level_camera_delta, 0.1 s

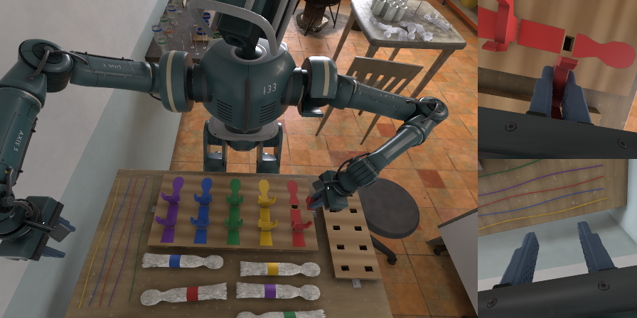R -382 550 146, 0 100 1, -2 1 -100, 46. L 257 706 313, -33 94 1, 2 0 100, 11. Base. Camera 771, 2 83 56, 100 -2 0

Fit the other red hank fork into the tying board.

R500500500 L465505509500500500489 B500500500
